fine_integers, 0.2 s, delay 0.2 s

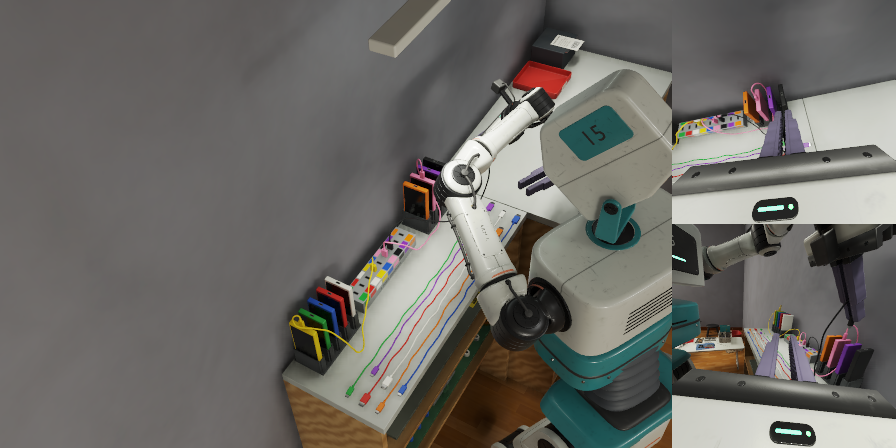R 427 -115 185, 1 100 0, 100 -1 0, 19. L 574 -53 250, 59 24 -77, 37 -93 0, 6. Base. Camera -572 874 1544, 63 -29 -72, -51 -85 -11
42735,-11498,18544,-12188,-12097,-12152,1888,57374,-5271,24970,-27901,-5315,-10041,586,0,0,0

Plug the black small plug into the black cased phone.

42735,-11507,18544,-12200,-12114,-12132,1888,60188,-4023,24877,-27536,-6144,-10041,0,-1,-1,4
